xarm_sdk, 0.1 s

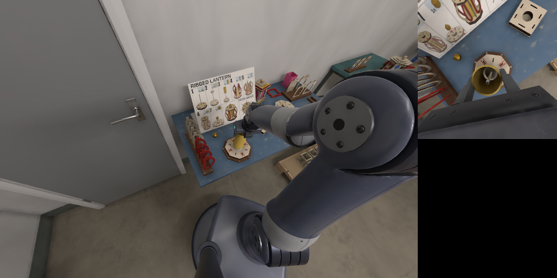R 445 167 160, 31 13 -94, 40 -92 0, 57. Base. Camera 7 179 716, 52 19 -83, 35 -94 0
arm.set_servo_cartesian([444.7, 166.8, 159.5, 180.0, -19.7, 23.3])
arm.set_gripper_position(440)
base.move(0.0, 0.0, 0.0)

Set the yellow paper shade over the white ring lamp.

arm.set_servo_cartesian([444.8, 165.3, 156.1, 179.9, -19.6, 23.2])
arm.set_gripper_position(423)
